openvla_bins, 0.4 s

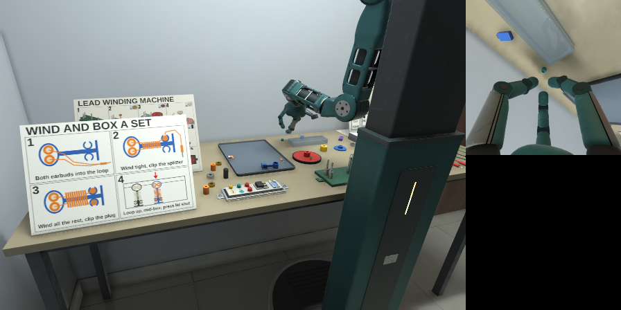R 260 -130 1279, -17 66 73, -84 29 -45, 21, tips 0 -19 153, 16 9 153, -16 9 152. Base. Camera 468, 1 -92 -40

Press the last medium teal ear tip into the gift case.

121 137 150 79 144 115 36 128 128 128 128 128 128 128 128 128 128 128 128
